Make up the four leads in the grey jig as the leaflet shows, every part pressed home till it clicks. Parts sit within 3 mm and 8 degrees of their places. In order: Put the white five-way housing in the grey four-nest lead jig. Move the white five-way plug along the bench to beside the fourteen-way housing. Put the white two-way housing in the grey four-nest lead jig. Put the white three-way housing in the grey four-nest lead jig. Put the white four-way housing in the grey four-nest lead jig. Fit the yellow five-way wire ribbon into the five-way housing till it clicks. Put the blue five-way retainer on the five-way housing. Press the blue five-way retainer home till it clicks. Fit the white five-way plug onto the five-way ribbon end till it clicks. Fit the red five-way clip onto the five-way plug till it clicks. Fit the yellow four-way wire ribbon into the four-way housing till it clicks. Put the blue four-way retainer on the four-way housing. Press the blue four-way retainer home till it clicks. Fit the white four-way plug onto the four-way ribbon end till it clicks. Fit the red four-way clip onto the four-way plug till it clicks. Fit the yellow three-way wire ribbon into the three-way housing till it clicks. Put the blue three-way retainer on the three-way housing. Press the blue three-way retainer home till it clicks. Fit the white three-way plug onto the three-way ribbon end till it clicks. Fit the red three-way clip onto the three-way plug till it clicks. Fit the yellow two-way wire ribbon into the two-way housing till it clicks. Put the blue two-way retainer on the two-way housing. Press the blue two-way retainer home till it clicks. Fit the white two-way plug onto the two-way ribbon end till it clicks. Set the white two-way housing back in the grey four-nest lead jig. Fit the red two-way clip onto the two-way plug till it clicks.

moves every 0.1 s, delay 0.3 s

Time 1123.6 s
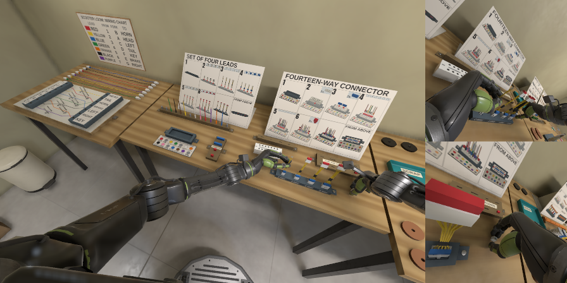C549 R633651324500600500571500570014t515532624i524561625m506562625r490540562l479539556e630565240 L569634343596505473473503404000t515460624i523448625m506447625r490457556l478458551e457608296 E506549

Ri500501500
Rm500501500r500499503l500499503
Rr499500501
hold
hold
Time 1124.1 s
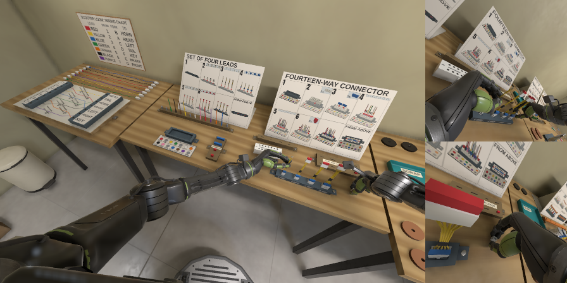C549 R633651323500600500571500570012t515533624i523560625m506561626r491540566l479539559e630565240 L569634343596505473473503404000t515460624i523448625m506447625r490457556l478458551e457608296 E506549

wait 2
R500498499501500500500t500500501
hold
R500498499
hold
Rt499500500 Lt501492497i499504499m500505498
hold
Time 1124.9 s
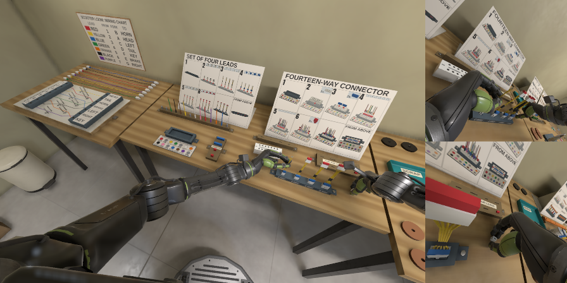C549 R633651323500600500571500570013t515533625i524561625m506561625r490540566l478539559e630565239 L569634343596505473473503404000t515460624i523448625m506447625r490457556l478458551e457608296 E506549

hold
Rt500507499i500496500m500495500
hold
Rt500506500i500495500m500495500
Rt500499500m500499500
Rt501503499i500499500m500498499r500500499
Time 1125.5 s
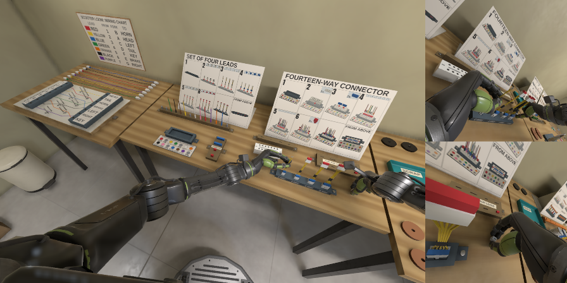C549 R633651323500600500571499570005t515537624i524558625m506558625r490540566l478539559e630565239 L569634343596505473473503404000t515460624i523448625m507448625r490457556l478458551e457608296 E506549

Rm500499499r500500497l500501498
Rt501506498i500499499m500497499
Ri499498499l501500498
Rt500504499i499497499r500501498l501500498
hold
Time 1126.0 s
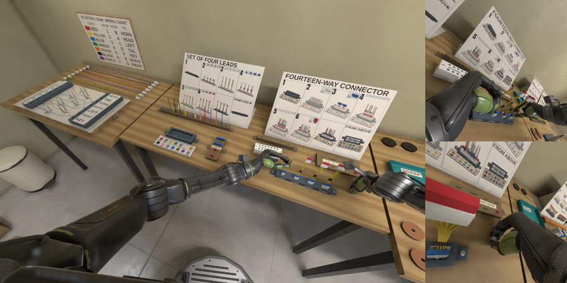C549 R633651323500600501571499570004t515538624i524558626m506556625r490540564l478540558e630565239 L569634343596505473473503404000t515460624i523448625m507448625r490457556l478458551e457608296 E506549

hold
hold
hold
hold
hold
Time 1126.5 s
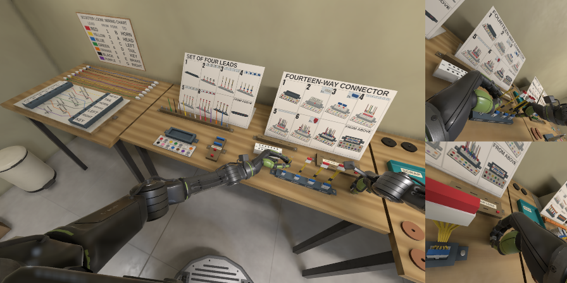C549 R633651323500600501571499570002t515539624i524557625m506554625r490541562l479540556e630565239 L569634343596505473473503404000t515460624i523448625m507448625r490457556l478458551e457608296 E506549

hold
hold
Lt502492497
hold
hold
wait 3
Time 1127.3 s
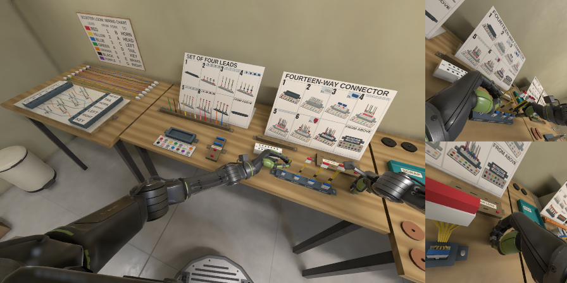C549 R633651323500600501571499570002t515539624i524557625m506554625r490541562l479540556e630565239 L569634343596505473473503404000t516460624i523448625m507448625r490457556l478458551e457608296 E506549

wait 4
Rt501502499m500501500
hold
Rt501502500r500500501l500500501
Rm500499500
Rt501502500i500499500m500499500
Rt500501499r500500499l500500499
Rt500499499i500501500m500502500
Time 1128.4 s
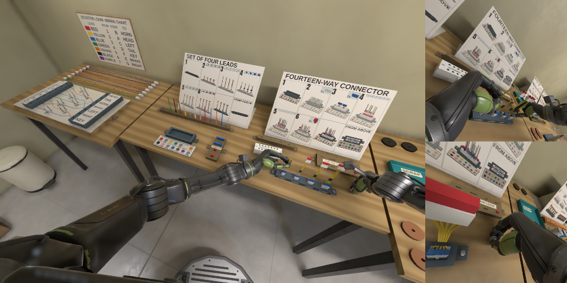C549 R633651323500600501571499570003t515539624i524557625m506556625r490541562l479540556e630565239 L569634343596505473473503404000t516460624i523448625m507448625r490457556l478458551e457608296 E506549

Rt500497500i500503500m500504500 Lt501492498m499505497
Rt500495500i500505500m500506500
Rt500493500i500506500m500507500r500500502l500500502
Rt500494500
Rm500503500r500500502
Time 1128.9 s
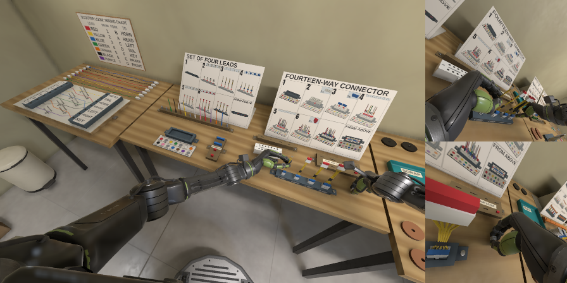C549 R633651323500600501571499570007t515537624i524559626m506558625r490541562l478540556e630565239 L569634343596505473473503404000t516461624i523448625m506448625r490457556l478458551e457608296 E506549

Rr500500502l501500501
Rr500500502l501500501
hold
Rl500500501
Rl500499501
hold
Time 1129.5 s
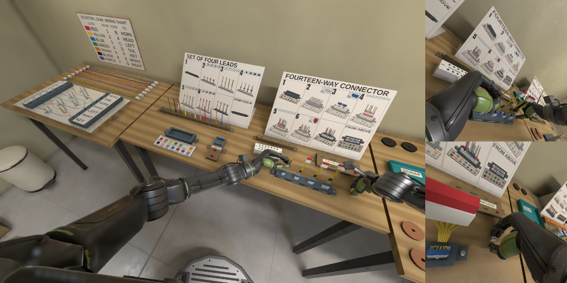C549 R633651323500600501571499570019t514530624i524564626m506564625r490540566l479540559e630565239 L569634343596505473473503404000t516461624i523448625m506448625r490457556l478458551e457608296 E506549

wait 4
R499498500500496501500
R499498501500491501500
R500498501500488500500
R499499501500485500500
R499498501500485500500
R500498502501487500500
R499498501501489500500
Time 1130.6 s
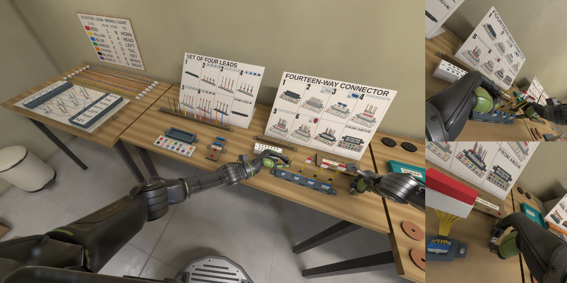C549 R633651324500600500560500580019t514530624i524564626m506564625r490540566l478539560e630564238 L569634343596505473473503404000t516461624i523448625m506448625r490457556l478458551e457608296 E506549

R499498500500492500500
R499498500500496500500
hold
hold
Rt500496500i499499500m499499500 Lt500492497m500504498
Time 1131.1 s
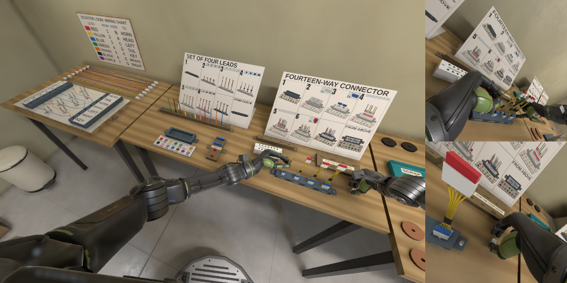C549 R633651325499600501543500590019t514530624i524564626m506564625r490540566l478539560e631563237 L569634343596505473473503404000t516461624i523448625m506448625r490457556l478458551e457608296 E506549

hold
Rt500496500
Rt500496500i499499500m499499500
hold
Ri499499500m499499500
Ri499499500m499499500
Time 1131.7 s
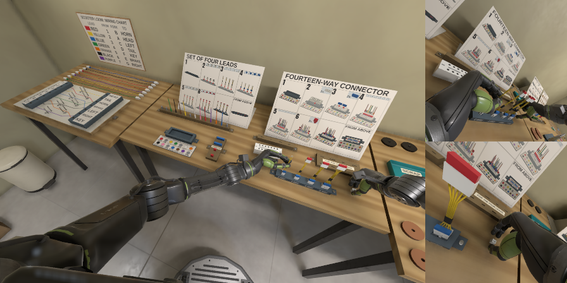C549 R633651325499600501543500591022t514526624i523563626m505563625r490540566l478539560e631563237 L569634343596505473473503404000t515461624i523448625m507448625r490457556l478458551e457608296 E506549

hold
Ri500499500m500499500
Ri500499500m500499500
Ri500499500m500499500
Ri500499500m500499500
Ri500499500m500499500
Ri500499500m500499500
Ri500499500m500499500
Ri500499500m500499500
Ri500499500m500499500
Rt500501500i500499500m500499500
Ri500499500m500499500
Rt500502500i500499500m500499500
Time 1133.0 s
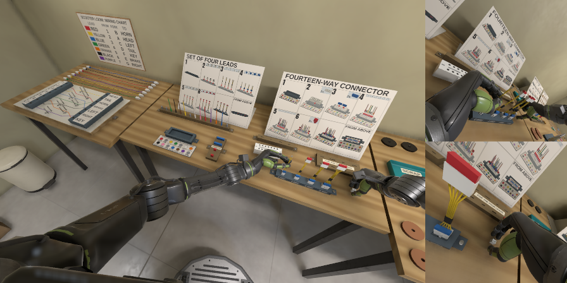C549 R633651325499600501543500591021t514523624i521559626m504559625r490540566l478539560e631563237 L569634343596505473473503404000t515461624i523448625m507448625r490457556l478458551e457608296 E506549

Ri500499500m500499500
Rt500502500i500499500m500499500
Ri500499500m500499500
Rm500499500
Rm500499500
Rm500499500
Rm500499500
Rm500499500
Rm500499500
Rm500499500
Rm500499500
Rm500499500
R499499499500499500500
R498499498500496500500
R498499498500493500500
R499498499500493499500
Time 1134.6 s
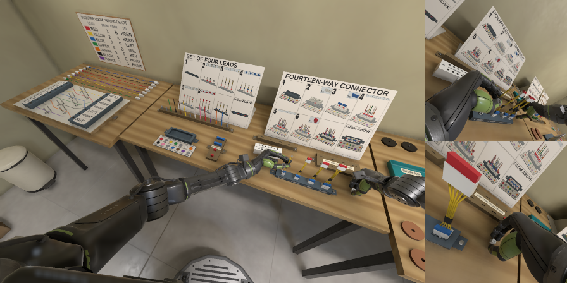C549 R633651325499600501543500590015t514526624i521557626m504555625r490540566l478539560e631563237 L569634343596505473473503404000t515461624i523448625m507448625r490457556l478458551e457608296 E506549

R499498499500494499500
hold
hold
hold
hold
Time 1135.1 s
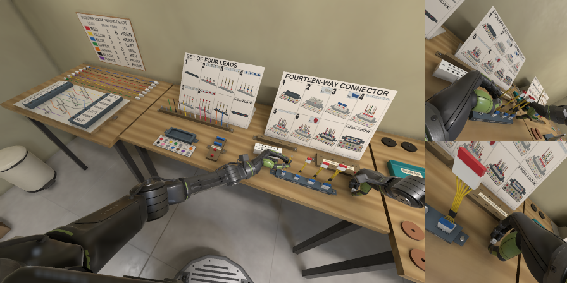C549 R633651325500600500533500594015t514526624i521557626m504554625r490540566l478539560e631562236 L569634343596505473473503404000t515461624i523448625m507448625r490457556l478458551e457608296 E506549

hold
hold
R498498499
R498498498
R498498498
R498498498500499500500
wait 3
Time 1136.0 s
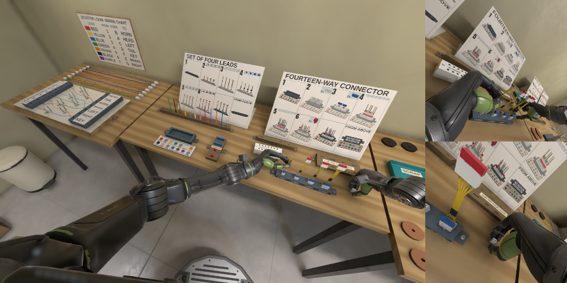C549 R633651325500600500532500595015t514526624i521557626m504554625r490540566l478539560e631562236 L569634343596505473473503404000t515461624i523448625m507448625r490457556l478458551e457608296 E506549

Rt499501501
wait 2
Rt500502500
Rt501503500
hold
R499499499t501503500
Rt500503500
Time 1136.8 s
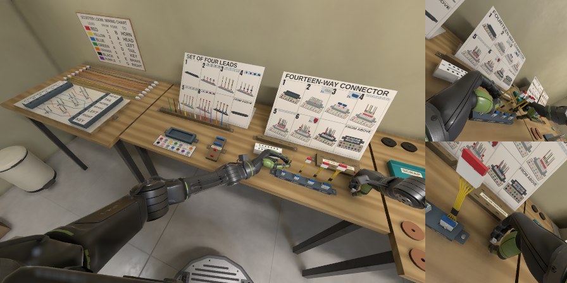C549 R633651324500600500532500595014t514527625i521557626m504554625r490540566l478539560e631562236 L569634343596505473473503404000t515461624i523448625m507448625r490457556l478458551e457608296 E506549

Rt500503500
Rt500504500
Rt501504500
Rt501505499
Rt501506499
